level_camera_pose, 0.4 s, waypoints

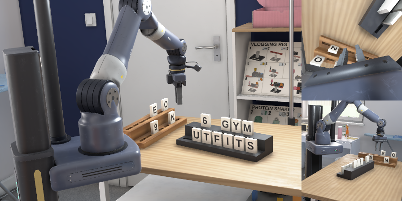R 81 524 1998, -1 100 -1, 13 -1 -99, 26. Base. Camera 1472, -2 25 97, 100 7 0
R520631750499600499513499401026 B500500500

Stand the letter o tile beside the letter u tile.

R511631776499600499564500423026
